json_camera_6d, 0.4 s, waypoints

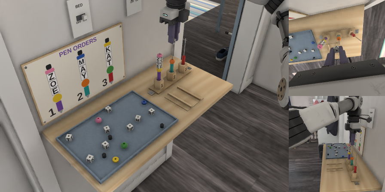R 104 -208 974, 0 77 64, 65 -49 58, 15. Camera 670, -1 -76 -65
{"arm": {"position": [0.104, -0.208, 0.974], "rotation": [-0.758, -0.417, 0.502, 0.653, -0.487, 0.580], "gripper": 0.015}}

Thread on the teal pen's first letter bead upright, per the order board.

{"arm": {"position": [0.107, -0.215, 0.983], "rotation": [-0.762, -0.418, 0.494, 0.647, -0.498, 0.577], "gripper": 0.000}}
